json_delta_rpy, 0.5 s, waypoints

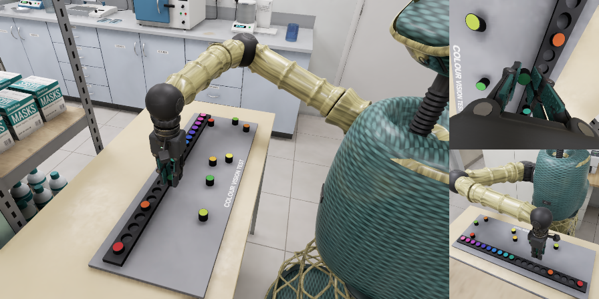R 617 123 944, 0 0 -100, 100 6 0, 22. Camera 315 646 1486, 22 -77 -60, -95 -31 4

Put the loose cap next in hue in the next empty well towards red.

{"arm": {"position": {"x": 47.0, "y": -79.3, "z": -9.3}, "rotation": {"roll": -0.3, "pitch": -0.1, "yaw": 0.0}, "grip": 0.00}}
